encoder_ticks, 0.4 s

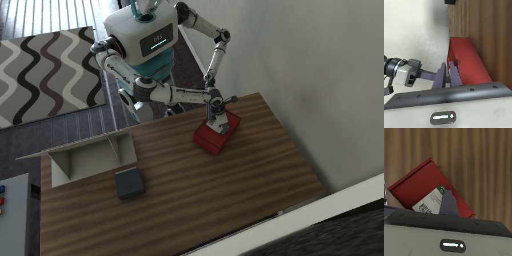R joints 94 6 -111 62 96 -55 4, 618 23 96, 28 21 -94, 78 -62 9, 0. L joints 45 46 -85 107 -58 -20 33, 517 7 101, 67 -73 -15, -23 0 -97, 13. Torso joints 354. Base. Camera 867 -545 1042, -34 40 -85, 72 69 3
3121,2114,789,2758,3145,1424,2099,0,2562,2567,1076,3269,1385,1823,2428,13,354,0,0,2048

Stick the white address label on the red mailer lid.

3116,2112,787,2753,3144,1426,2097,0,2560,2573,1076,3277,1386,1819,2425,13,354,0,0,2048
